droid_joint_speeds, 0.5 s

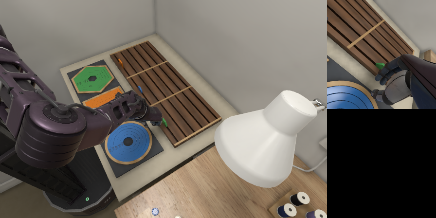R joints 78 95 -120 117 37 -36 67, 320 -406 929, -16 4 -99, 95 -25 -17, 16, tips 12 25 104, 20 53 105, 6 53 105, -8 34 55, -18 33 50. Torso joints 791. Base. Camera 78 -711 1567, 42 40 -82, 68 -73 -1

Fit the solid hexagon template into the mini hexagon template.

[0.00, -0.15, 0.03, -0.20, -0.30, 0.13, 0.30, 0.81, 0.000, 0.000, 0.000, 0.000, 0.000, 0.000, 0.000, 0.000, 0.000, 0.000, 0.000, 0.000, 0.000, 0.000, 0.000, 0.000, 0.000, 0.000, 0.000]
